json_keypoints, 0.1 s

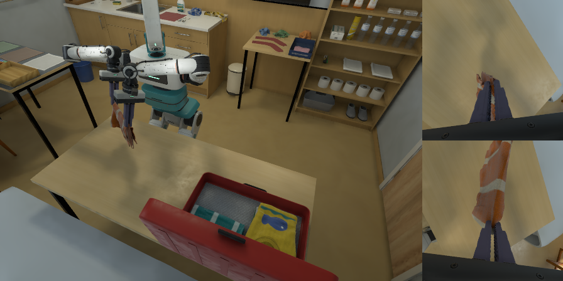R 387 -89 250, 38 5 -92, 81 -50 31, 7. L 502 92 251, 31 -8 -95, 81 -50 30, 8. Base. Camera 1143 788 968, -68 -27 -69, -40 92 3
{"right": {"points": [341.2, -94.8, 361.3, 375.6, -82.3, 246.2, 397.6, -95.7, 254.5]}, "left": {"points": [465.1, 101.3, 365.0, 513.1, 84.9, 255.4, 490.6, 98.7, 247.0]}, "base": [0.0, 0.0, 0.000]}

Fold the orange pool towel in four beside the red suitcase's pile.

{"right": {"points": [351.0, -101.3, 366.0, 389.8, -91.0, 252.3, 410.7, -100.1, 261.2]}, "left": {"points": [448.9, 109.9, 369.9, 501.8, 93.9, 262.6, 480.3, 103.6, 253.5]}}
